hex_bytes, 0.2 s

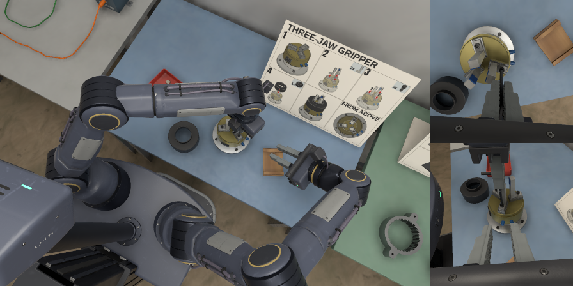R 179 827 196, -63 57 52, 63 0 77, 24. L 78 850 279, 0 100 0, 68 0 -73, 4. Base. Camera 1915, 0 96 26, 100 0 0

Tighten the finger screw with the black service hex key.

800800800800800800C8F8018058028037FE2E4FFB800800800
